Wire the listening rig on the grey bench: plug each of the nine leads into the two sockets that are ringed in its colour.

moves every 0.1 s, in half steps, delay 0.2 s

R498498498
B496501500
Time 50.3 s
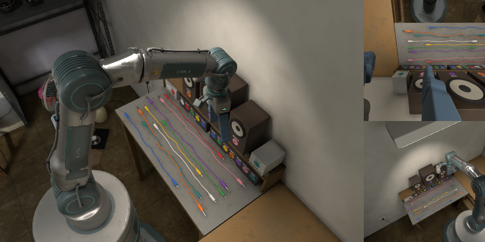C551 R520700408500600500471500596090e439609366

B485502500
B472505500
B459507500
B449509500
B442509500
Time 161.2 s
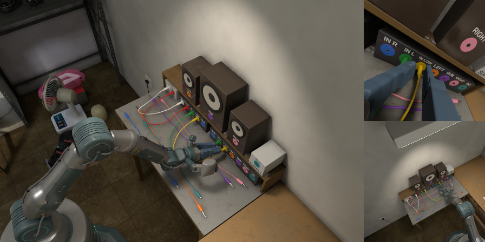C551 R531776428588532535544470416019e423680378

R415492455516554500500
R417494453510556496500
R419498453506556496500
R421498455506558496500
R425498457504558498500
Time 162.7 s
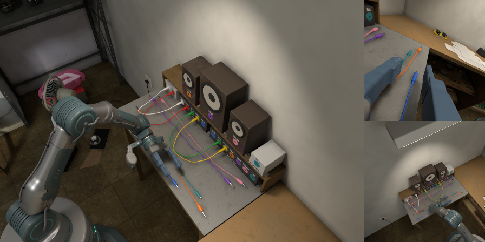C551 R477777398550537421419487443047e404680402

R498502494
R500498498
hold
R502498498500500500472
R510504492
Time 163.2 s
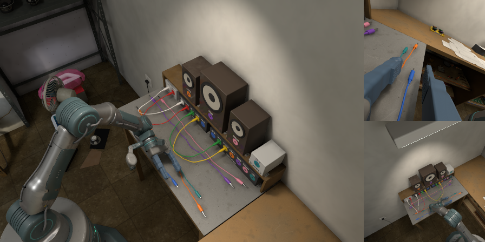C551 R476779396546537420417486446047e406682402

R518510488
R520522486
R516530490
R510534492
R504528496
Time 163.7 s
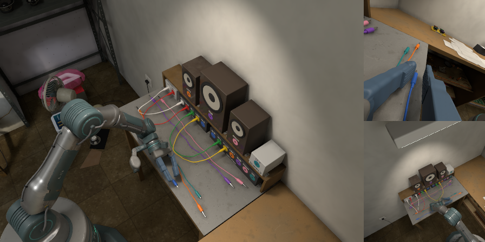C551 R480783394546537419417486446019e409684402

R502520500
R502512502
hold
R500506500500498502482
hold
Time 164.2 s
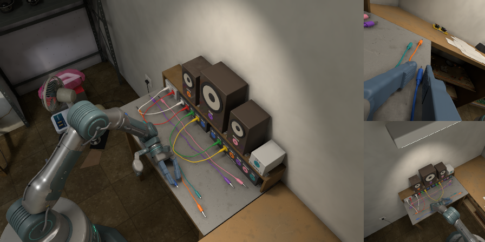C551 R482788394546536419417487446018e412689404

hold
hold
hold
hold
hold
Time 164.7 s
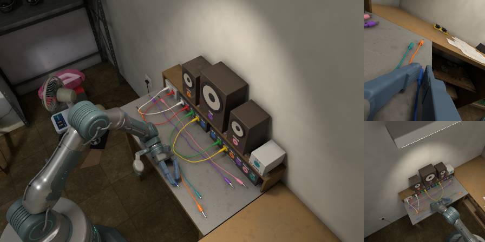C551 R482789394547536419417486446010e413689404

hold
R494488496502502500500
R496468494504502498500
R502432488508500492500
R508406484512500486500
R518386484514498482500
R534378485514492478500
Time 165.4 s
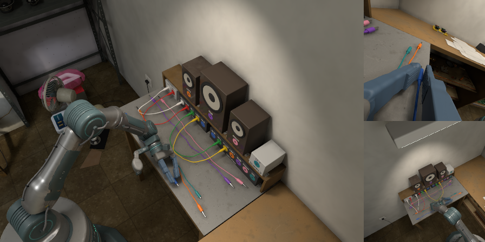C551 R482782394548537421417490445010e410684401

R546376487512484474500
R556378489510478472500
R564380493509472470500
R570382493505470468500
R572384495501468468500
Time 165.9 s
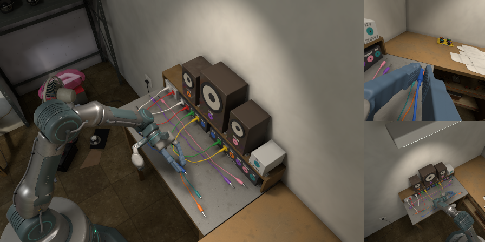C551 R493750390563536431424514437010e399666384

R576386497499468470500
R580388497497470470500
R584392497494472472500
R588398495494476474500
R592400492494482474500
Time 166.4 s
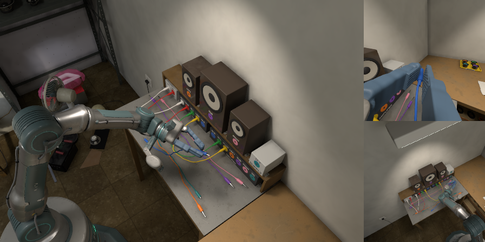C551 R513719389587515453451533419010e393658371

R594408490494488474500
R596418488496492476500
R592430484500498478500
R584442481504504480500
R570456477506506484500
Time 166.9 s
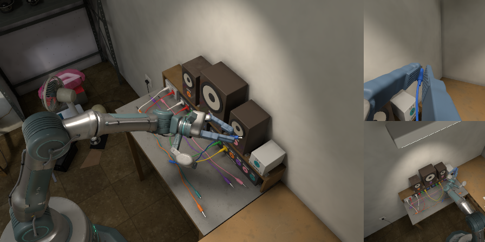C551 R538694387594493466471537412010e400660367

R551468471504506488500
R511478464502504494500
R471488463500504500500
R434492479498500506500
R416498499496496510500
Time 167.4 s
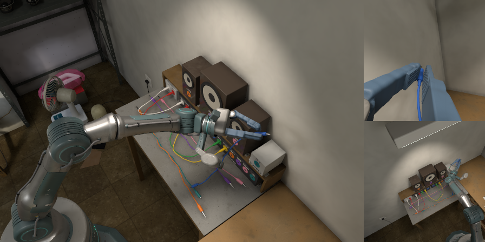C551 R554683380591483462472544415010e411667368

R410500516496492510500
R412500527498490508500
R415500539498488506500
R419500549496486506500
R427500561494482504500
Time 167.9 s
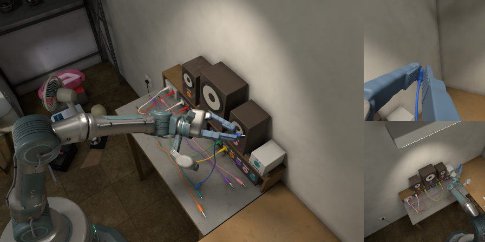C551 R533682381594487467474539412010e393656362

R435504569494480504500
R443516571492478504500
R447532567488476506500
R451564553482476512500
R453592539478478516500
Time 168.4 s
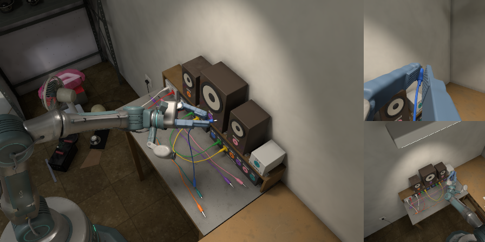C551 R514684397598490484488533406010e379651359

R459612537474476520500
R463620541472474520500
R467622547474472520500
R469618553474470520500
R471614560476472520500
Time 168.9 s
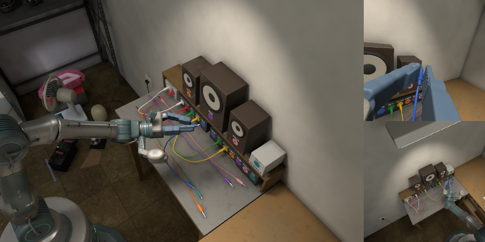C551 R502709410600503507507511401010e377651359

R473614566478472520500
R477610572480472518500
R483606576482474516500
R491602582484476514500
R499598584486478512500
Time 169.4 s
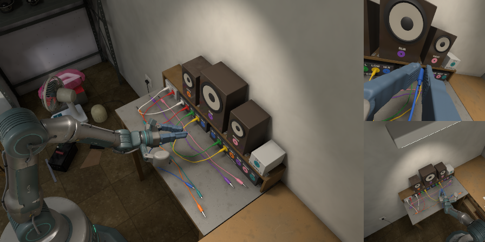C551 R495741427593523529532493405010e386655368

R513592586490482510500
R527584588494486506500
R541572581498490502500
R549554567502496498500
R541532545
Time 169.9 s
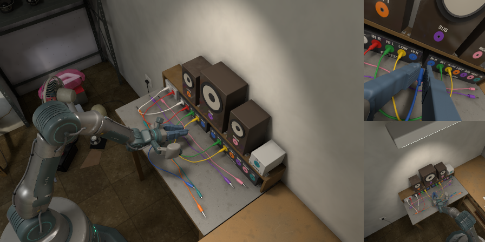C551 R497769451583536541549486414010e402668385

R528516526504500498500
R512502510
R504496502
hold
hold
